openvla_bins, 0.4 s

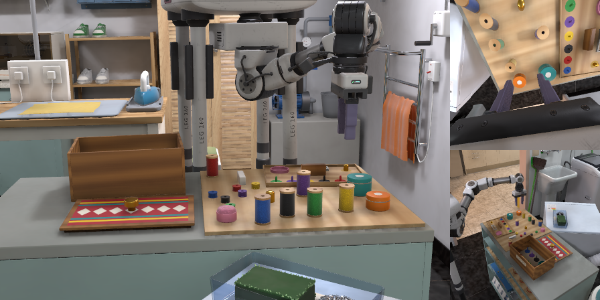R 249 -40 1132, 1 97 24, -4 -24 97, 47. Base. Camera 390, -2 -97 -23

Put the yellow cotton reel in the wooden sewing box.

126 171 105 127 112 124 109 128 128 128
